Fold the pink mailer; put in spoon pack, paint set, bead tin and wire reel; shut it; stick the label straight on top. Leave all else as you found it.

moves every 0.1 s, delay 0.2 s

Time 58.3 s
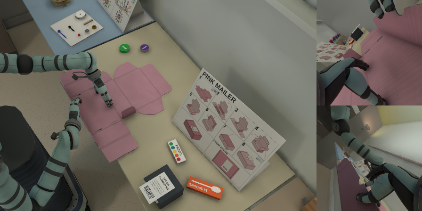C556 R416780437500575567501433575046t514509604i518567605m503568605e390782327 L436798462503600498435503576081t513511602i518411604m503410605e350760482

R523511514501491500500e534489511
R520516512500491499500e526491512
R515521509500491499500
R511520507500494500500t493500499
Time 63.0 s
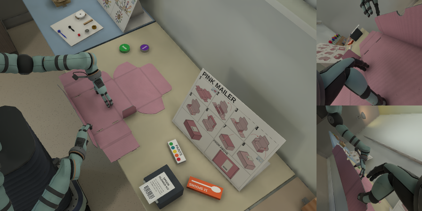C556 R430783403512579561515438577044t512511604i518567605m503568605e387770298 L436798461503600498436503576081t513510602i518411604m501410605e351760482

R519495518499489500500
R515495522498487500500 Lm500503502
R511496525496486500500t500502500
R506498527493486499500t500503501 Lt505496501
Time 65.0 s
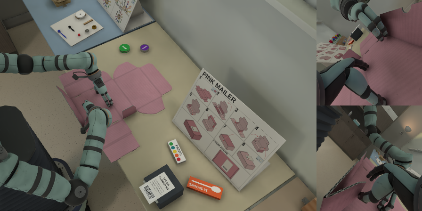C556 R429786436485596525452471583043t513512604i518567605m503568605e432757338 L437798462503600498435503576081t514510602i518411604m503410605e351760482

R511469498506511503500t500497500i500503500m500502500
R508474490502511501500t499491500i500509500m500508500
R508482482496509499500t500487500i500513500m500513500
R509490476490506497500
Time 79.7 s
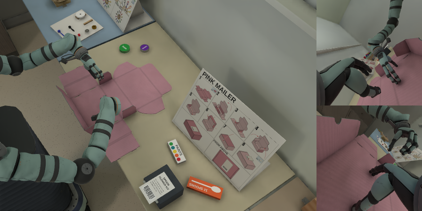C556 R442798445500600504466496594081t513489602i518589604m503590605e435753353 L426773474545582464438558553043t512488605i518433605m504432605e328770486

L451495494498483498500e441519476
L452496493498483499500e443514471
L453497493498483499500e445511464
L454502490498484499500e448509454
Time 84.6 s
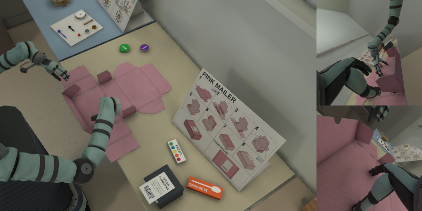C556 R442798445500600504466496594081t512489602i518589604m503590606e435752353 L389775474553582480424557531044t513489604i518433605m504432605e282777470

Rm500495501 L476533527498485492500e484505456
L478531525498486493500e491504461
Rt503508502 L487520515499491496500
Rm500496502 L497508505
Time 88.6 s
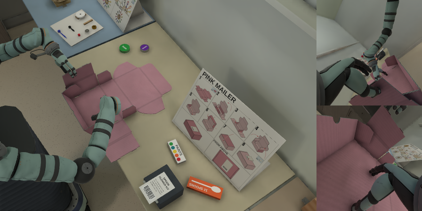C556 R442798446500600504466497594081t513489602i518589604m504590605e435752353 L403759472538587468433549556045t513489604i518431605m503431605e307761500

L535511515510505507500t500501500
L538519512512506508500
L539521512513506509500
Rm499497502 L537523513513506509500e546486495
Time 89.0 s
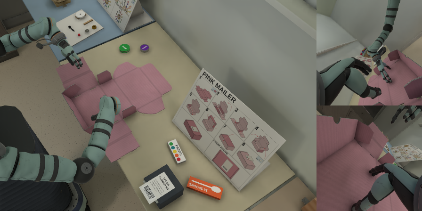C556 R442798446500600504466496594081t513489602i518589604m504589605e435752353 L414759481530592476434538564048t512490604i518430605m503430605e323753505

L535525513512505508500
L533529513511504507500
L528530513510504506500
L517519508506502503500
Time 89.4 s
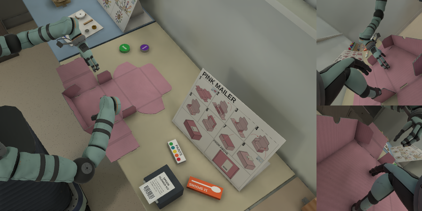C556 R442798446500600504466496594081t514489602i518589604m504589605e435752353 L429770487515598491436517575048t512491604i518430605m503430605e342747501

L506506503
Rm498497502
hold
hold
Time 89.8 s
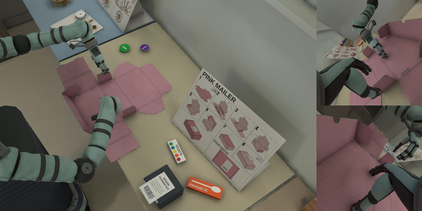C556 R442798446500600504466496594081t514489602i518589604m504590605e435752353 L435777490511599497438509578048t512491604i518430605m503430605e347746499

hold
L500501501
hold
hold
hold
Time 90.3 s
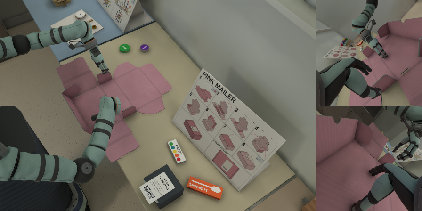C556 R442798446500600504466496594081t513489602i518589604m504590605e435752353 L434777490511599498438509578048t512491604i518430605m503430605e347746499

hold
L501507500499500502500t500495500i500505500m500505500
L502514499498500503500t500489500i500511500m500511500
L502516500t500488500i500512500m500512500
L501514500t500489500i500512500m500512500
L500512501t500491500i500505500m500506500
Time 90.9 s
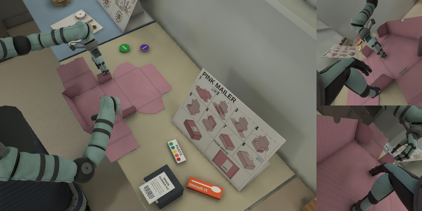C556 R442798446500600504466496594081t513489602i518589604m504590605e435752353 L435781489509600496437509578036t512485604i518437605m503437606e348747497

L501511501t500497500i500505500m500506500
Rm498498502 L501507500t500497500i500504500m500503500
Lt500498499i500503499m500502499
Lt501489497i500508498m500504498
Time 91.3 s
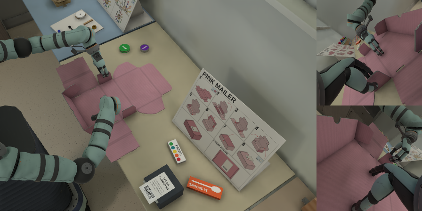C556 R442798446500600504466496594081t513489602i518589604m504590605e435752353 L435786489509600496437509577018t513476605i518445605m504446606e348749496

Lt500496500i500503500m500503500
Li500502501m500504501
Rt503505501 Lt500500501i500501501m500503501
Lt500498500i500504500m500505500
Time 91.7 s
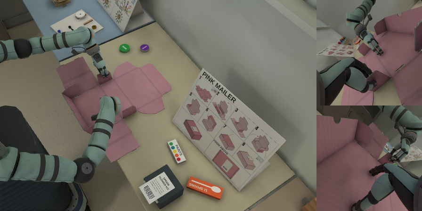C556 R442798446500600504466496594081t513489602i518589604m503590605e435752353 L435786489509600496437509578007t513470603i518451605m504450605e348749496

Lt500496500i500505500m500506500
Li500505500m500505500
Lt500500501i500505500m500501500
Lt501489496i499506497m500504497
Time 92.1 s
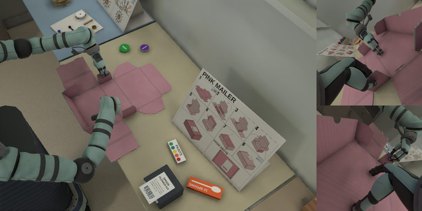C556 R442798446500600504466496594081t513489602i518589604m503590605e435752353 L435786489509600496437509577002t513469604i518454605m503455606e348749496

Lt503478490i499513493m500507495
Lt504470483i498517489m501510494
Lt504472484
Lt504472485i495517491m501511495
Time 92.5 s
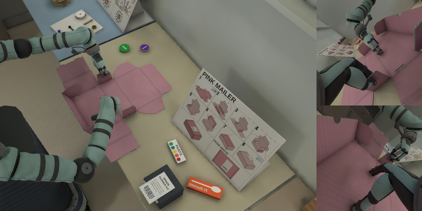C556 R442798446500600504466496594081t513489602i518589604m503590605e435752353 L435787489509600496437509578000t513467604i520458605m503456605e348749496

Lm499512494
Rt503504501
hold
hold
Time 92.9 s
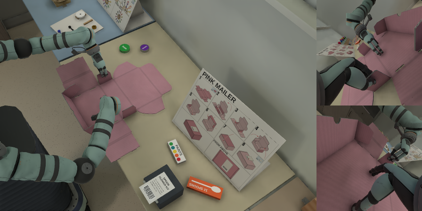C556 R442798446500600504466496594081t513489602i518589604m503590605e435752353 L435787489509600496437509578000t513466604i519457605m507456605e348749496

Rt503504500
L500499501
hold
Lt505472484
Rt503505501
hold
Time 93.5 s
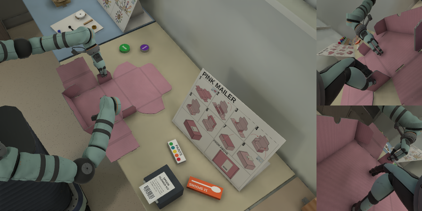C556 R442798446500600504466496594081t513489601i518589604m503590605e435752353 L435786489509600496437509577000t513466604i519457605m507456605e348749496

Rt503506502
L499498500m497513493
Rt503507502 L496496495501501499500
Rm498498501 L493494491503501497500
L490494491503500496500t507472484m500512493
L488495492502500496500
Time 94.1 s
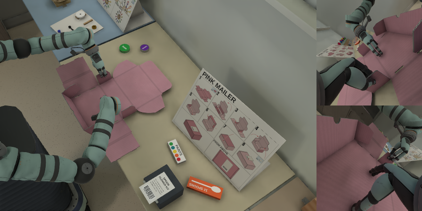C556 R442798446500600504466496594081t514489602i518589604m504590605e435752353 L433785487511599498438508578000t512466603i518458605m504456605e345750497

L487497492502500496500m501511494
L487499492503501497500
L487502492503501497500
L488505492502500497500
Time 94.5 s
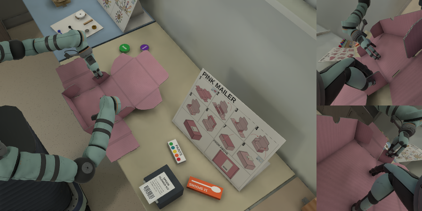C556 R442798446500600503465497594081t514489602i518589604m504590605e435752353 L428784484518598503439509579000t511467604i518458605m502456605e338754499

L488507492502500497500
Rm497498503 L488509492502501497500
L489512493502501498500
L490513494502500498500
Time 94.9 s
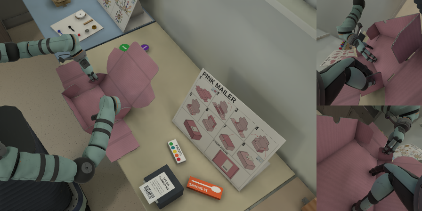C556 R442798446500600503465497594081t513490602i518589604m504590605e435752353 L423786481524597507440509580000t511466603i518458605m502456605e331758498

L490514494503500497500
L491515495503501497500
Rt504506501 L492516496502501497500
L494514497501500498500
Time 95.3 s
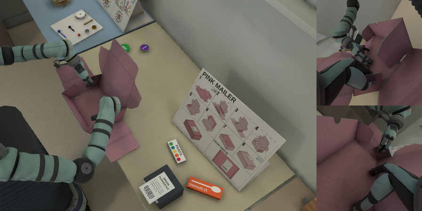C556 R442798445500600504466496594081t513490602i518589604m503590606e435752353 L419789477530595511441509580000t512466603i518457605m502456605e324762496

hold
Rm498497501 L500505501
Rt504505501 L500504501500500501500
hold
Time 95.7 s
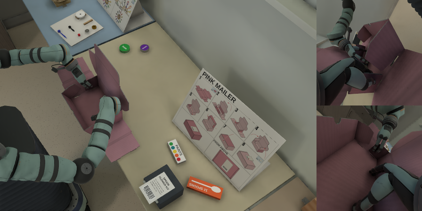C556 R442798445500600504465496594081t513490602i518589604m503590606e435752353 L418792476532594513442509581000t513466603i518457605m502456605e321765495

hold
hold
R499500498499503501500m498496502
R497485497499506501500
R495469497499512501500t502502501e506492489
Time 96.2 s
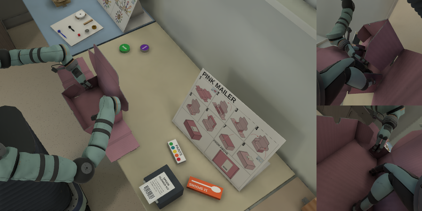C556 R442798445500600503466497594081t513491602i518589604m503591605e436752352 L417792476532594513442509581000t513466603i518457605m502456605e321765495

R491461494500516501500t498507502i500494501m501498499
R490465491501516503500t497513502i500488501m502494499 L498502500
R493472491502514507500t497516501i500485501m502491499
R498480492503510511500i500488500m501490499
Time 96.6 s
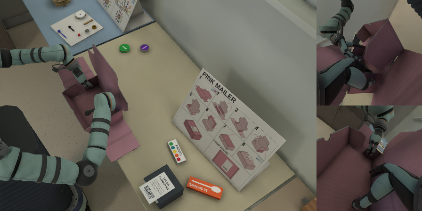C556 R439786443498600503484497599076t515497604i518586605m502586606e439748346 L418792477532594513442509581000t513466603i518457605m502456605e321765495

R500486492504508514500t499508500i500488500m500489500
R501489491506507516500t499507500i500488500m500488500
R501491490507506517500t500507500i500493500m500488500
R501492490506505517500t500501500i500495500m500493500
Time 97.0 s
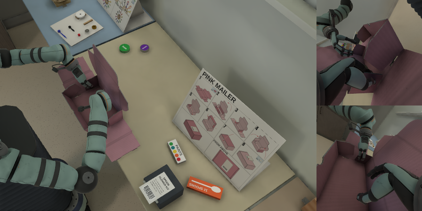C556 R438777440482598510501491600048t513511605i518569605m503574605e439748340 L418792477532594513442509581000t513466603i518457605m502456605e321765495

R500492491506505517500t500502500i500497500m500494500
R500493491506506516500t500502499i500496499m500499499
R500495491506506516500t501512498i499491499m500496499
R499497492507505517500t500501500i500499500m500499500
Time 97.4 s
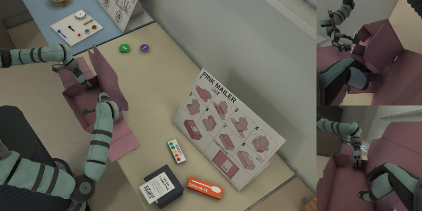C556 R438773436456587523515482597034t513516605i518562605m503563605e436750333 L418792477532594513442509581000t513466603i518457605m502456605e321765495

R498498492507505517500t500507499i500496500m500496500
R497500492506506517500t499496501i500504501m500500501
R497502493506505516500i500503500
R497503493507505516500m500501500
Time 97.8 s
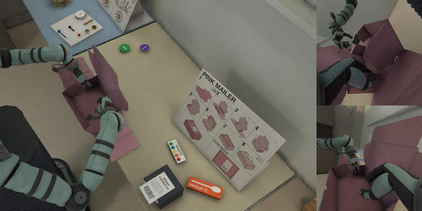C556 R437772433440572534527478594026t513521604i518558605m503561605e431755328 L418792477532594513442509581000t513466603i518457605m502456605e321765495

R497503492507505517500 Li498519489m502512493
R496503492507505517500
R497503492507505516500
R497503493506505516500
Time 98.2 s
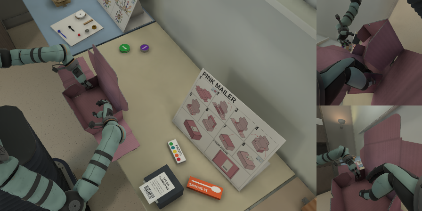C556 R436773430427551545540478589031t512518605i518561605m503561605e424762324 L418792477532594513442509581000t513466603i518457605m502456605e321765495

R497503493506505517500
R498503492507505517500 Li499518490
R498503492507505516500
R497503492507505516500
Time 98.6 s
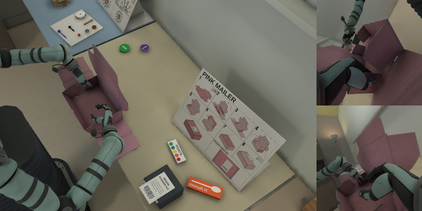C556 R435774427421526555552481583031t512518605i518561605m503561605e416769322 L418793477532594513442509581000t513466603i517457605m502456605e321765495

R498503493506505516500
R499502496503503510500
hold
R499499500
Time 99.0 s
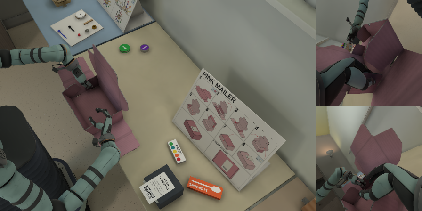C556 R434774424422502563562487577031t512518605i518561605m503561605e408773322 L418793477532594513442509581000t513466603i518457605m502456605e321765495

hold
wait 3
R498498499
hold
hold
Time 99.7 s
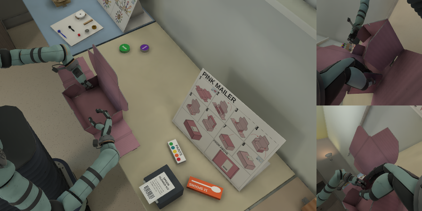C556 R434774423422501563562487577031t512518605i518561605m503561605e408773321 L418793477532594513442509581000t513466603i518457605m502456605e321765495

hold
R499504502
R500510503
R503509504
R505507505t500501500i500498500m500498500
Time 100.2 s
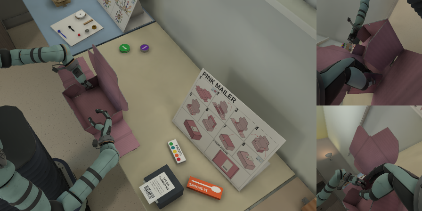C556 R434777424422501563562487577031t512518605i518561605m503561605e408774323 L418793477532594513442509581000t513466603i518457605m502456605e321765495

R506506505t500501500
R507505505
R506505505500501501500
R504505504t498503499i500498500m500497500 Lt506473485m502513493
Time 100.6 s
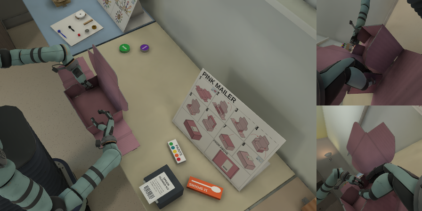C556 R437779426422501563562487577028t515519605i518560605m503560605e409774327 L418793477532594513442509581000t513466603i518457605m502456605e321765495

R504504503499500501500t498504499i500499500m500499500
R504505503498500502500t499514496i500492498m500497499e499502509
R503506502498500503500t500523492i499485496m500494498e496504508
R502505501498500504500t500523491i499485495m499493497e497503505
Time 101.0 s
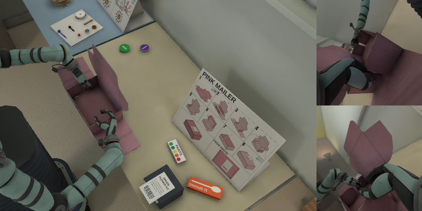C556 R439781428422501563562488577022t515523604i518558605m504556605e410774330 L417793477532594513442509581000t513466603i518457605m504456605e321765495

R502504500498500505500t500513495i500491497m499495498
R501503500498500505500t499500501i500498500m499499500
R500504499t499494503i500500501m499502502
Rt499492503i500501501m499504502
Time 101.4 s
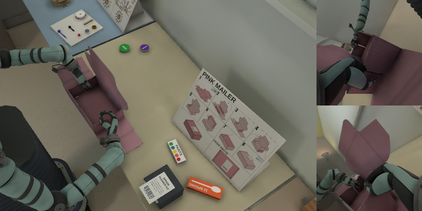C556 R440781428423501563563492577000t515541599i517548602m505549602e409775331 L418793477532594513441509581000t514466603i518457605m504456605e321765495

Rt498491503i500503501m499504502
Rt498491503i501504501m499504501
Rt498492502 Lt504473486m500511494
Rt498493502i500503501 L500498500t502487495i499509496m500505497
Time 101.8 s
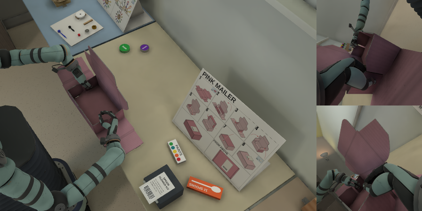C556 R440781428423501563563493577004t515534602i517550604m505551604e409775330 L417793477532594513441509581000t514466603i518457605m504457605e321765495

Rt498494501m499503501 L500496500t500501500i500499500m499500500
Ri500502501 L500494500m499499500
Rt498496501 L500493500t500501500i500498500m500499500
L499482499t500501500i500498500m500498500e502496504
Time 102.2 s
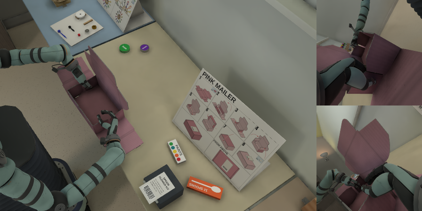C556 R440781428423501563563493577012t515528604i517553605m505553604e409775330 L417792477531594513441509581000t514468604i518456605m504455605e321764495

Rt497496501i500501500 L498464499t500502500i500497500m500497500e504489511
L493459504498500501500t500510500i500490500m500490500e501482517
L487465512494499503500t500515500i500485500m500488500e494481518
L480475521490498505500t499518500i500481500m499484500
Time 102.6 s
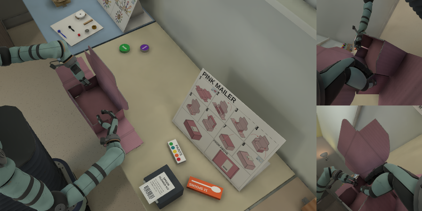C556 R440781428423501563563493577015t515526604i518555605m505553605e410775330 L416782477531594513441509581004t513470604i518453605m504453605e322760500

L474484530487498506500m499486500
L471490535485498507500
L470493536484497507500m500495500
L472496532485497503500
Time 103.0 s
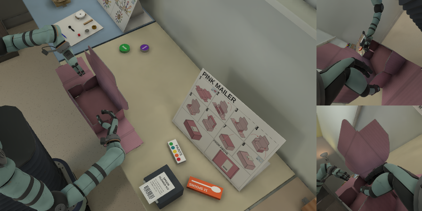C556 R440781428423501563563493577016t515526604i518555605m505553605e409775330 L406772487524597498438517577040t513487604i518434605m504436605e313752507

L476500526486497498500e477505497
L480504520487496493500
L483507516488496490500
L483507514488496489500
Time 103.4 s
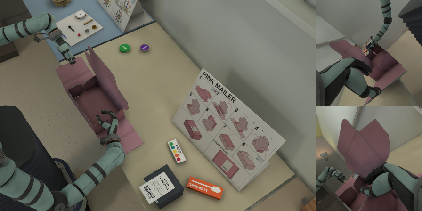C556 R440781428423501564563493577016t515526604i518555605m505554605e410775330 L394771500524594476435534568044t512489604i518433605m504433605e302753506

L484508514488495489500
L489506510492496492500
L496502503497498496500
hold
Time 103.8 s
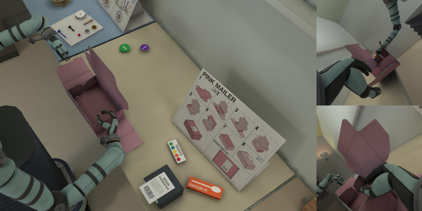C556 R440781428423501564563493577016t515526604i518555605m505554605e410775330 L387774506541583463438556555044t512489604i518433605m504433605e295759500

L501499499
hold
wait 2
L501498498
hold
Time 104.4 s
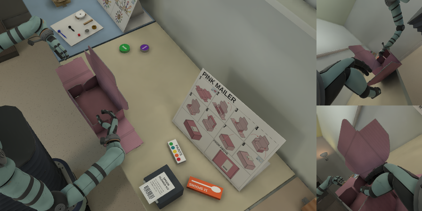C556 R440781428423501563563493577016t515526604i518555605m505554605e410775330 L387775506543582462439558554044t512489604i518433605m504433605e295760500

hold
L499501500499500499500
L494512507495500495500
L490524513491500490500
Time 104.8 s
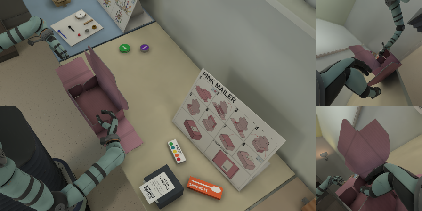C556 R440781428423501563563493577016t515526604i518555605m505554605e410775330 L387775506544581462439558554044t512489604i518433605m504433605e294760500

L497532506491500490500
L506531493494500493500t500502501i500497500m500497500
L512514484497500496500t500506501i500494500m500494500
L514496481498500498500
